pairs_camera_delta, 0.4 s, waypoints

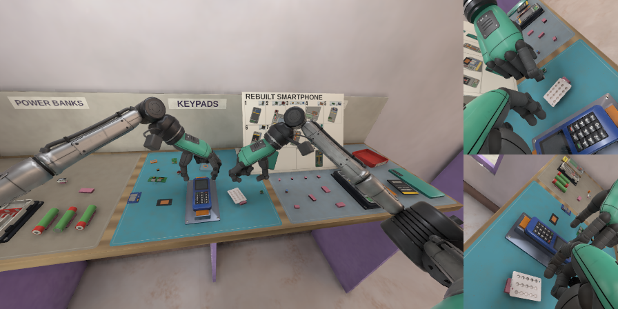R 51 83 511, -6 83 56, -99 4 -16, 28, tips 16 17 106, 16 77 108, 6 44 75, -10 40 66, -22 39 60. L -94 63 505, -5 83 56, -98 8 -21, 63, tips 15 -8 124, 24 -86 126, 6 -86 125, -10 -40 66, -21 -39 60. Base. Camera 413, 6 -83 -55

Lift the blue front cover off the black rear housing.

R: position x=-1 y=+10 z=+5 rotation rx=+0.0 ry=-1.3 rz=-0.8 grip=-1 thumb thumb_x=+0 thumb_y=+0 thumb_z=+0 index index_x=+0 index_y=+0 index_z=+0 middle middle_x=+0 middle_y=+0 middle_z=+0 ring ring_x=+0 ring_y=+0 ring_z=+0 little little_x=+0 little_y=+0 little_z=+0 | L: position x=+0 y=+8 z=+6 rotation rx=-0.1 ry=+1.8 rz=+1.2 grip=+1 thumb thumb_x=+0 thumb_y=+0 thumb_z=+0 index index_x=+0 index_y=+0 index_z=+0 middle middle_x=+0 middle_y=+0 middle_z=+0 ring ring_x=+0 ring_y=+0 ring_z=+0 little little_x=+1 little_y=+0 little_z=+0 | base forward=+0 left=+0 turn_left=+0.0
